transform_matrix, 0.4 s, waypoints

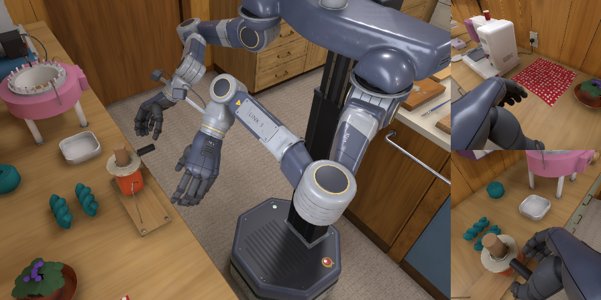R 471 -239 192, 51 42 -75, 37 -90 -25, 52, tips 15 14 124, 21 81 125, 4 80 125, -12 80 122, -27 81 109. L 520 63 294, 45 -29 -85, -52 -85 1, 79, tips 15 0 124, 21 -94 126, 4 -94 126, -12 -94 122, -28 -94 107. Camera 720 556 925, -39 -58 -71, -83 56 0
right matrix: 0.779 0.366 0.510 0.471 0.149 -0.897 0.416 -0.239 0.609 -0.248 -0.753 0.192; gripper: 0.052; thumb: 0.015 0.014 0.124; index: 0.021 0.081 0.125; middle: 0.004 0.080 0.125; ring: -0.012 0.080 0.122; little: -0.027 0.081 0.109
left matrix: 0.725 -0.523 0.447 0.520 -0.439 -0.852 -0.285 0.063 0.530 0.011 -0.848 0.294; gripper: 0.079; thumb: 0.015 0.000 0.124; index: 0.021 -0.094 0.126; middle: 0.004 -0.094 0.126; ring: -0.012 -0.094 0.122; little: -0.028 -0.094 0.107

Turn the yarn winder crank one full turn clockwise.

right matrix: 0.789 0.285 0.544 0.480 0.079 -0.926 0.370 -0.237 0.609 -0.249 -0.753 0.153; gripper: 0.040; thumb: 0.015 0.021 0.124; index: 0.021 0.075 0.125; middle: 0.004 0.075 0.125; ring: -0.012 0.075 0.122; little: -0.027 0.078 0.109
left matrix: 0.735 -0.511 0.445 0.518 -0.431 -0.859 -0.275 0.081 0.523 0.010 -0.852 0.298; gripper: 0.080; thumb: 0.015 0.000 0.125; little: -0.028 -0.096 0.106
